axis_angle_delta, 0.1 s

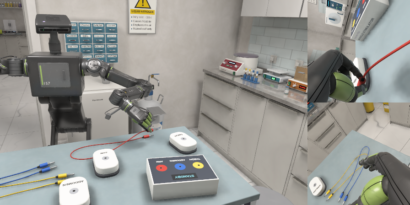R 468 -153 366, 43 69 -58, 66 -68 -32, 96, tips 15 -12 123, 21 106 124, 4 106 125, -13 107 122, -28 104 102. L 441 496 80, -10 59 -80, -88 -43 -20, 4, tips 15 -33 124, 16 -60 126, 6 -44 67, -10 -40 59, -21 -40 54. Base. Camera 1469 340 608, -92 16 -35, 16 99 3

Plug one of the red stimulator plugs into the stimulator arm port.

right position: 0.0 0.0 0.0
left position: 2.2 -0.1 2.2; rotation: -0.38 -0.85 0.36 9.8; gripper: 0.0; thumb: 0.1 -0.6 -0.2; index: 0.1 0.6 -0.2; middle: 0.0 0.0 -0.2; ring: 0.0 0.0 -0.1; little: 0.0 -0.1 -0.1
